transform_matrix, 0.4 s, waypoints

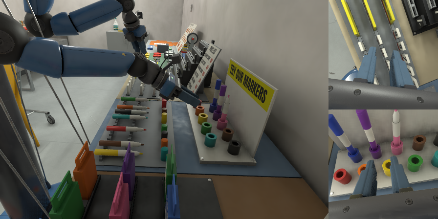R 569 21 89, 87 -3 -49, -3 -100 1, 27. L 346 379 173, 22 38 -90, 87 -50 0, 27. Base. Camera 453 -543 346, 2 88 -47, 100 0 5
right matrix: 0.485 -0.028 0.874 0.569 -0.007 -1.000 -0.029 0.021 0.874 0.008 -0.485 0.089; gripper: 0.027
left matrix: 0.449 0.866 0.220 0.346 0.778 -0.500 0.380 0.379 0.439 0.001 -0.898 0.173; gripper: 0.027
base: 0.000 0.000 0.000

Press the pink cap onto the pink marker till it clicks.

right matrix: 0.790 0.080 0.607 0.475 0.064 -0.997 0.049 0.150 0.609 0.000 -0.793 0.076
left matrix: 0.450 0.866 0.220 0.347 0.778 -0.501 0.380 0.380 0.439 0.001 -0.899 0.173
